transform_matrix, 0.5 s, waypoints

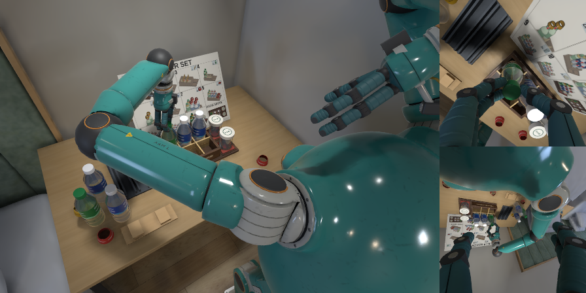R 107 92 525, 33 54 -78, -59 76 28, 126, tips 0 -75 146, 12 74 147, -12 74 147. L 517 285 175, 0 -1 -100, 81 -58 1, 21, tips 0 19 144, 12 -18 146, -12 -19 146. Base. Camera -110 411 775, 58 -32 -75, -39 -92 9
right matrix: -0.739 -0.590 0.325 0.107 -0.367 0.757 0.540 0.092 -0.565 0.279 -0.776 0.525; gripper: 0.126; thumb: 0.000 -0.075 0.146; index: 0.012 0.074 0.147; middle: -0.012 0.074 0.147
left matrix: 0.582 0.813 0.003 0.517 0.813 -0.582 -0.008 0.285 -0.005 0.007 -1.000 0.175; gripper: 0.021; thumb: 0.000 0.019 0.144; index: 0.012 -0.018 0.146; middle: -0.012 -0.019 0.146
base: 0.000 0.000 0.000

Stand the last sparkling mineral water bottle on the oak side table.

right matrix: -0.744 -0.584 0.326 0.106 -0.368 0.764 0.529 0.092 -0.558 0.273 -0.784 0.526
left matrix: 0.575 0.818 0.007 0.508 0.818 -0.575 -0.002 0.289 0.002 0.007 -1.000 0.245; gripper: 0.006; thumb: 0.000 0.002 0.138; index: 0.012 -0.006 0.141; middle: -0.012 -0.004 0.141
base: -0.001 0.000 0.000
